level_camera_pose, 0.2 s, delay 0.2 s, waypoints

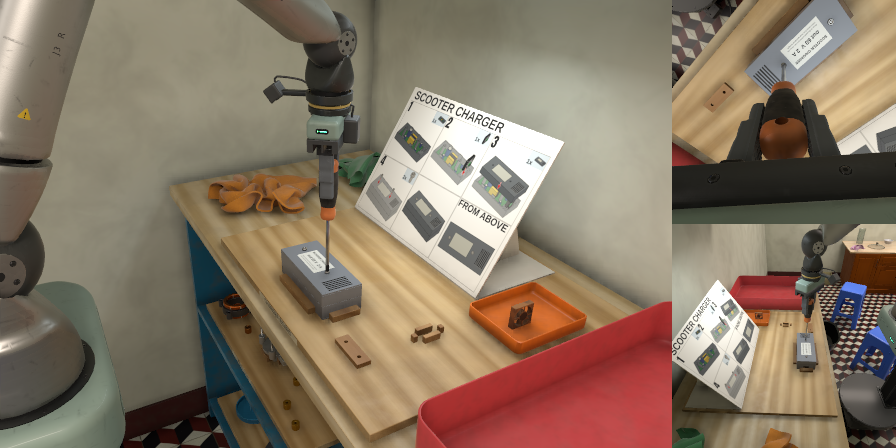R -9 363 849, 0 100 0, 18 0 98, 32. Camera 1391, 0 45 89, 100 -1 0
R498591462500600500518500598032

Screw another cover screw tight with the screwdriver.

R498592462500600500588500547022
